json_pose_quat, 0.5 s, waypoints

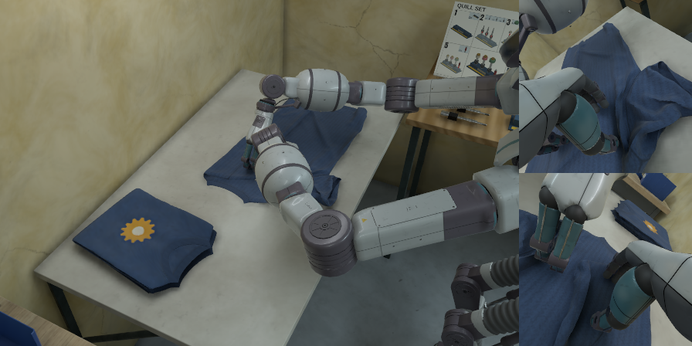R 877 -22 831, -1 0 -100, 9 100 -1, 75, tips 21 10 153, 30 106 155, 6 105 155. L 755 32 841, 1 0 -100, -10 100 0, 59, tips 21 -18 153, 30 -97 154, 6 -98 154. Base. Camera 253 1228 1989, 34 -67 -66, -90 -44 -1
{"right": {"position": [0.877, -0.022, 0.831], "rotation": [0.003, -0.047, -0.999, 0.003], "gripper": 0.075, "thumb": [0.021, 0.010, 0.153], "index": [0.030, 0.106, 0.155], "middle": [0.006, 0.105, 0.155]}, "left": {"position": [0.755, 0.032, 0.841], "rotation": [0.003, -0.050, 0.999, 0.000], "gripper": 0.059, "thumb": [0.021, -0.018, 0.153], "index": [0.030, -0.097, 0.154], "middle": [0.006, -0.098, 0.154]}, "base": [0.000, 0.000, 0.000]}

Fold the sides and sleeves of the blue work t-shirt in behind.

{"right": {"position": [0.877, -0.021, 0.821], "thumb": [0.022, 0.010, 0.153], "index": [0.029, 0.105, 0.155]}, "left": {"rotation": [0.004, -0.052, 0.999, 0.001], "index": [0.030, -0.098, 0.154]}, "base": [0.001, 0.000, 0.000]}
